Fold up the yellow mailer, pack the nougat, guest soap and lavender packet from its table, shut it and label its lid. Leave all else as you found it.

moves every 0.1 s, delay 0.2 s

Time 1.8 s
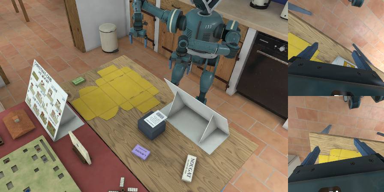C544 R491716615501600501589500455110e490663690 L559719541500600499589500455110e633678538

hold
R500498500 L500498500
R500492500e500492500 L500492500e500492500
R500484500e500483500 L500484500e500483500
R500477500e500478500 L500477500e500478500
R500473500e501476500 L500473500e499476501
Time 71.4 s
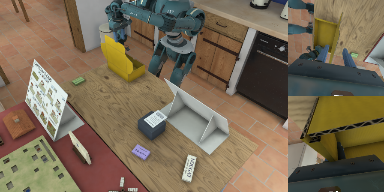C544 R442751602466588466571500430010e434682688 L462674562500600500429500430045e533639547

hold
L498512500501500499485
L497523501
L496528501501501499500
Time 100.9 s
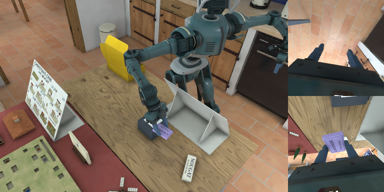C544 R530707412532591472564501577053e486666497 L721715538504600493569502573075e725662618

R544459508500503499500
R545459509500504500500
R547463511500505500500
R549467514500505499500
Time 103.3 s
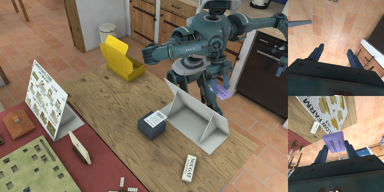C544 R586667433519591462590500545053e509644475 L721715525504600492575502566075e733663604

B517510445
B518511439
B520512434
B521512430
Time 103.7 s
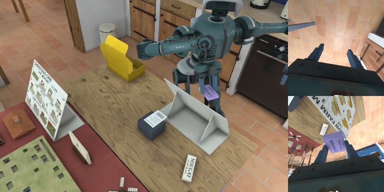C544 R570667433513591460596500529053e501644487 L719715501502600492585502553075e743663577

B523513426
B524514423
B524514421
B525514419
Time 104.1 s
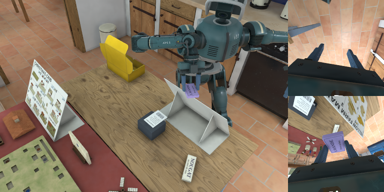C544 R549667436504591458600500507053e494644505 L709715470500600492595502533075e750663538

B525514416
B526515416
B525515417
B526515417
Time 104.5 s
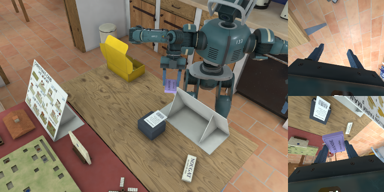C544 R530667444494591458599500485053e491644520 L694715442498600492599502511075e749663505

B525514418
B524513421
B523513423
B522513427
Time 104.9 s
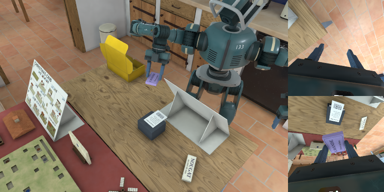C544 R511667458484591461592500461053e492644541 L669715416497600493599502486075e738663463

B521513432
B520512436
B518510441
B516509446
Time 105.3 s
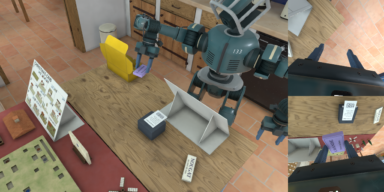C544 R496667475475591466580500440053e499644563 L640715396495600494593502463075e715663422

B514509453
B512508459
B510507466
B508505473
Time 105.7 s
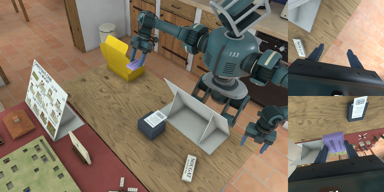C544 R489667487470591470571500429053e505644574 L620715389494600494586502450075e698663402

B506504480
B504502487
hold
hold
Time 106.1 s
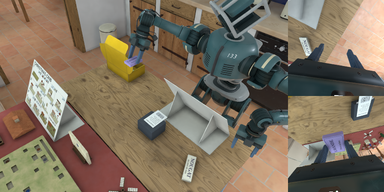C544 R487667493468591472566500425053e508644578 L611715386494600495583502445075e691663395

hold
hold
hold
L484502489500496499500
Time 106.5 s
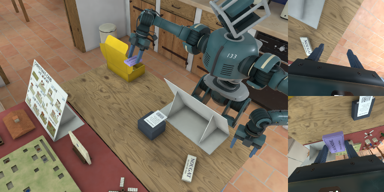C544 R487667493468591472566500425053e508644579 L610715386493600495583502444075e690663395

L467504477500493499500
L454506473501490498500
L449508477501489498500
L444510489500492499500
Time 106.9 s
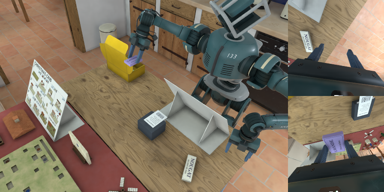C544 R487667493468591472566500425053e508644579 L598717378496600495588501452075e676663389

L442513502499494499500e442502492
L443515512499496500500e443500497
L445514518500497500500
L450514520500498500500
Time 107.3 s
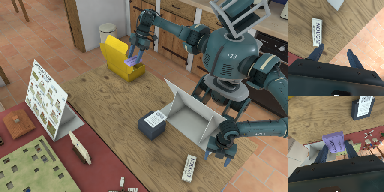C544 R487667493468591472566500425053e508644579 L577721377498600495592500461075e657664385

L457512518499498500500
L475507511
hold
L500500500
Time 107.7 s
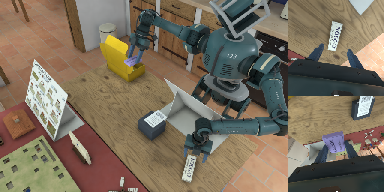C544 R487667493468591472566500425053e508644579 L557726385499600495593499464075e633666388

hold
L500503500
L500516500
L500531499
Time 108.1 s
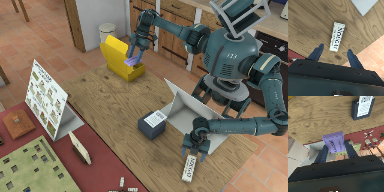C544 R487667493468591472566500425053e508644579 L557727385498600495593500464075e633666388

L500538499
L500536499
L500529499e498509502
L500523499
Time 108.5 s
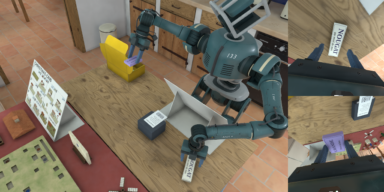C544 R487667493468591472566500425053e508644579 L556741385498600495593500464075e632673389

L500520499
L500519500
L499511500
L500504500
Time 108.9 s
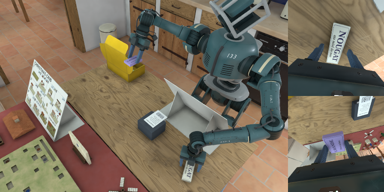C544 R487667493468591472566500425053e508644579 L556751385498600495593500464075e631677389

hold
L500499500500500500460
L500499500500500500460
L500500500500500500460
hold
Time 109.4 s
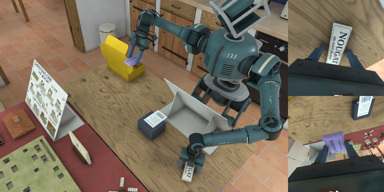C544 R487667493468591472566500425053e508644579 L556752385498600495593500464075e630677390

hold
hold
L500499500500500500460
L500499500500500500460
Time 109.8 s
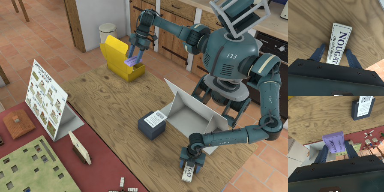C544 R487667493468591472566500425053e508644579 L556752384498600495593500464059e631677390

L500500500500500500460
L500500500500500500490
L500500500500500500490
L500500500500500500490
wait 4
L500480500
L501461500500502500500
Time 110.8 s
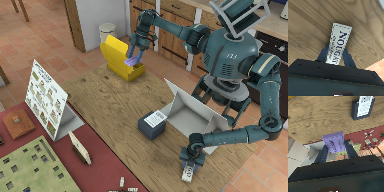C544 R487667493468591472566500425053e508644579 L556751385498600495593500464044e630677390

L503452501500510500500
L506454502500520500500e510478495
L508456502500528500500e514476495
L510458502499533500500
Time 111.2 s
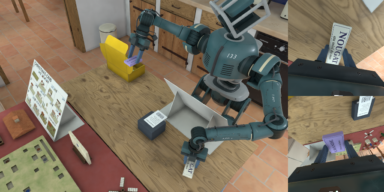C544 R487667493468591472566500425053e508644579 L557738385498600495591500458044e633672388

L511459503499535500500
L511458503499535500500
L511460503499535499500
L511459503499536499500
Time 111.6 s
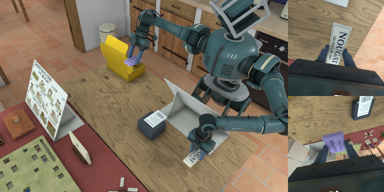C544 R487667493468591472566500425053e508645579 L562717386495600495556498417044e641661386

L510459503499536500500
L511459503499535500500e509482501
L511459503499535500500
L511459503499535500500
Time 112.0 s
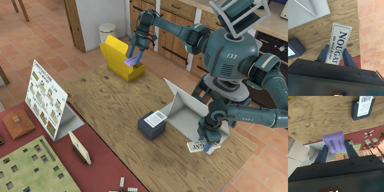C544 R487667493468591472566500425053e508645579 L567700387493600496506496400044e646655386

L511459503499536500500
L512459503499536499500
L512459503498535500500
L510462503498533500500e503483503
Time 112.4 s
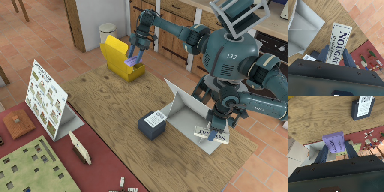C544 R487667493468591472566500425053e508645579 L572682388491600498455494411044e649649387

L506477502499521500500e503485503
L502492501
L500500500
hold
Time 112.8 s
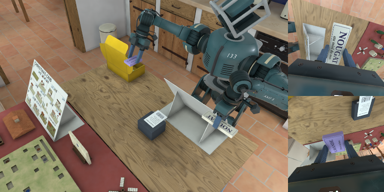C544 R487667493468591472566500425053e508645579 L575669390491600499424493435044e650644388

hold
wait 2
B499498500
B498496500
B497493501
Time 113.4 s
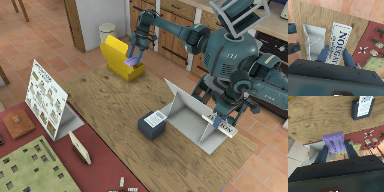C544 R487667493468591472566500425053e508645579 L575669390491600499425493435044e650644388

B497491501
B496489501
B495487500
B493485501
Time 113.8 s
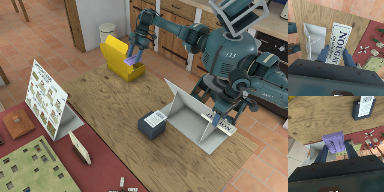C544 R486667496468591472566500425053e507644582 L574669393491600499425493434044e649644392

B493483501
B492481501
B492479501
B491477502
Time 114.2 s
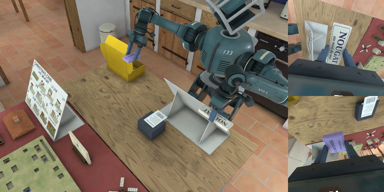C544 R484667502468591472566500425053e505645588 L573669399491600499425493434044e647644397

B490475502
B489474501
B488472501
B488470502
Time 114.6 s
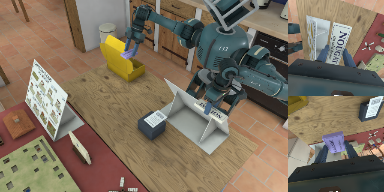C544 R480667513469591472567500425053e500645600 L569669410491600499425493434044e643644410

B487469502
B487468502
B486466502
B486465502
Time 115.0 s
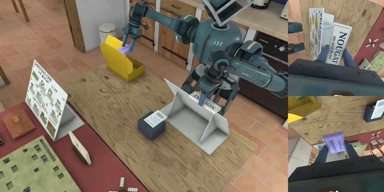C544 R475667525469591471567500426053e495645613 L565669423491600499426493434044e639644424

B485464502
B485463502
B485462503
B485461503
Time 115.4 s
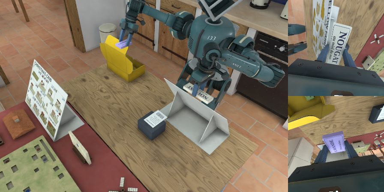C544 R470667540469591471567500426053e489645628 L560669438491600499426493433044e635644440

B484460502
B483460502
B483460502
B484460503
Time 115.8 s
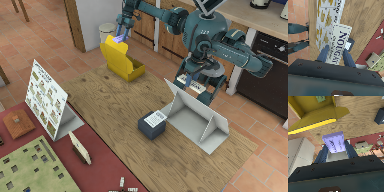C544 R464667554469591471568500427053e483645640 L556669453491600499427493433044e630644453

B484459503
B484459503
B483459502
B483459502
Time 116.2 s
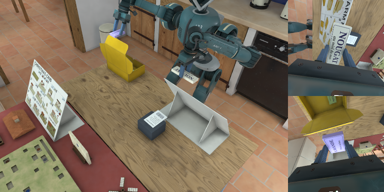C544 R457667573469591471569500427053e475645661 L549669472491600499427493432044e623644476

B484460502
B484460503
B484461503
B484462502
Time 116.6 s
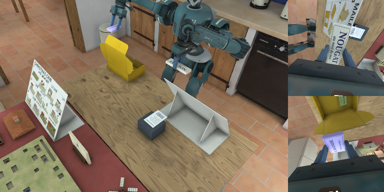C544 R451667590470591470569500428053e467645678 L543669490491600499428493431044e617644494

B485463502
B485463502
B486464502
B486465502
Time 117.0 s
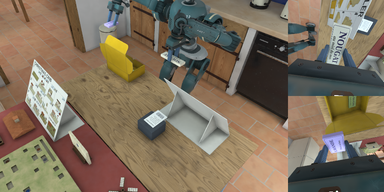C544 R445667604470591470570500428053e462645690 L539669504491600499428493431044e613644506

B486467502
B487468502
B488470502
B488471502
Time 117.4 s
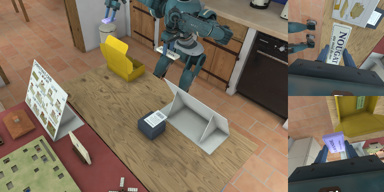C544 R439667618470591470570500429053e456645705 L533669519491600499428493431044e608644522

B489473502
B490474501
B490476501
B491478501
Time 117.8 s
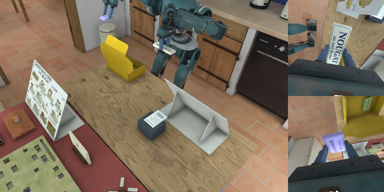C544 R434667630470591470570500429053e450645717 L529669532491600499429493430044e603644535

B492480502
B492482501
B493484501
B494486501
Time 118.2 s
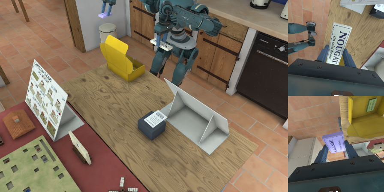C544 R430667640470591470571500429053e445645728 L525669542491600499429493430044e599644546

B495488501
B496490500
B497492500
B498494500
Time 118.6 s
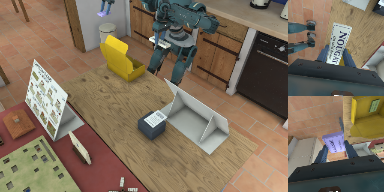C544 R428667646470591470571500429053e443645733 L523669548491600499429493430044e597644552

B499496501
hold
hold
hold
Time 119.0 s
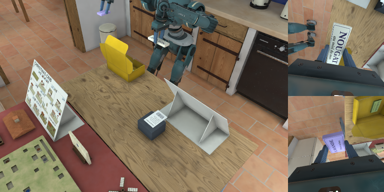C544 R427667648470591470571500430053e442645734 L522669550491600498429493430044e597644554

hold
R501503498 L499503501
R509516486 L495521503
R517530473 L490542505
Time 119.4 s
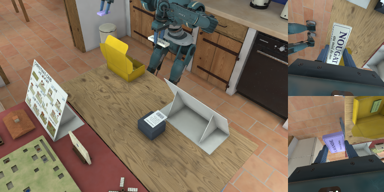C544 R427667648470591470571500430053e442645734 L522669550491600499429493430044e597644554

R521538465 L486555505
R523540463 L485558506e495521496
R524540464 L485559507e494519497
R524540463 L486560508
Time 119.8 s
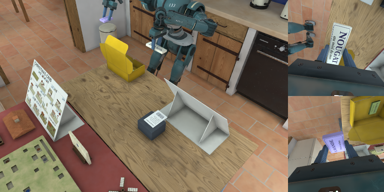C544 R434680636470591470571500429053e439645723 L517688552491600499429493430044e595653552

R523541463 L487556507
R523541464e499508456 L488547505
R524541464e501510456 L493528503
R524540463e503514455
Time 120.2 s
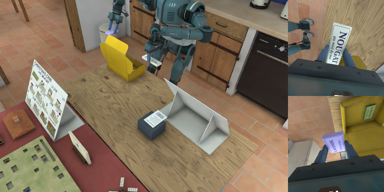C544 R445698620470591470571500429053e437648705 L511713555491600499429493430044e591662551

R523540463e506516454
R522541464500501500500e509518455 L500499500
R519544468e511522459
R514547472e511524467
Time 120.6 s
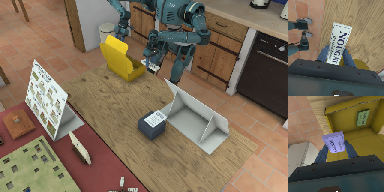C544 R455716604470591470571500429053e440655685 L510717556491600499429493430044e591663551

R505548481 Le499497500
R497547490
R494537496
R496527498
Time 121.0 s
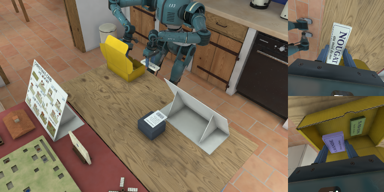C544 R460734595470591471570500429053e443663675 L510718556491600499429493430044e590663551

R497520498
R498518499500500500514
R498511500
hold
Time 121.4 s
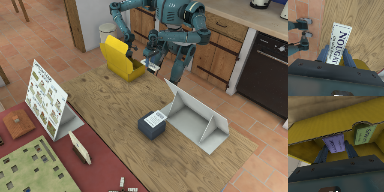C544 R458748593470591470570500429053e445672673 L510718556491600499429493430044e591662551

R499500500
hold
hold
hold
R504479504
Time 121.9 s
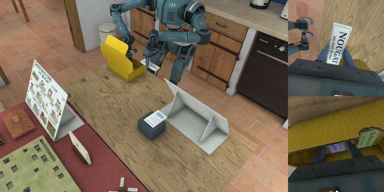C544 R458750593470591470570500429067e445673673 L510718556491600499429493430044e591662551

R507458508e494474507 L498500503
R507447511500499500500 L484502515
R502445514499496500497 L469505528
R488450517497484499500 L459508537
